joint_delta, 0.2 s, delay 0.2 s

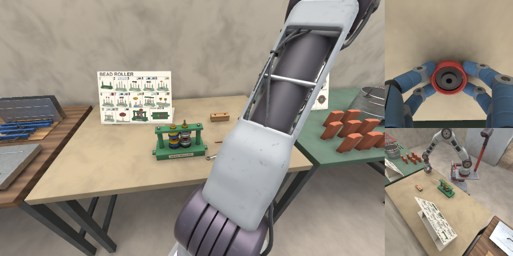R joints 94 36 106 0 38 -47, 262 -542 24, 0 0 -100, 68 -74 0, 37, tips 20 -26 145, 18 28 146, -18 28 146, -18 -27 145. Torso joints 344. Head -55 37. Camera 283 118 530, 45 -66 -60, -82 -57 0

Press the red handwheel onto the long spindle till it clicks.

R435399562500539565485t499537480i500447467m500447467r500553467 E501500
